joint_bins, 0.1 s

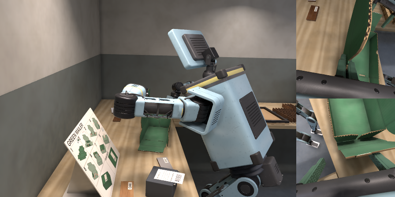R joints 89 56 -59 111 96 -79 110, 472 -198 89, -2 49 -87, 87 44 23, 110. L joints 130 57 -99 127 -92 44 9, 476 113 181, 32 -61 -73, -89 -45 -2, 3. Torso joints 379. Base. Camera -367 1242 631, 56 -79 -25, -81 -59 3

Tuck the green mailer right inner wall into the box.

130 126 125 140 113 129 143 255 128 128 128 129 127 128 129 1 128 128 128 128
